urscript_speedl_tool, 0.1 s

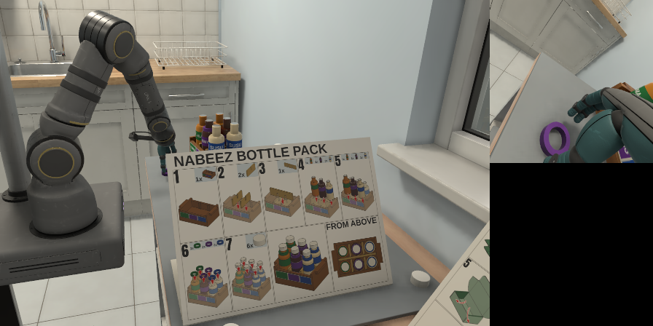R -234 502 1151, 0 100 0, 12 0 99, 59, tips 13 4 104, 17 75 105, 3 75 105. Base. Camera 540, 1 39 92, 100 -2 0

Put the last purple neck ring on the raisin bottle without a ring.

speedl(in_tool([0.000, 0.001, 0.036, 0.00, 0.00, 0.00]), a=5)
rq_move(102)
set_thumb([0.000, 0.000, 0.000])
set_index([0.000, 0.000, 0.000])
set_middle([0.000, 0.000, 0.000])
set_base([0.000, 0.000, 0.00])
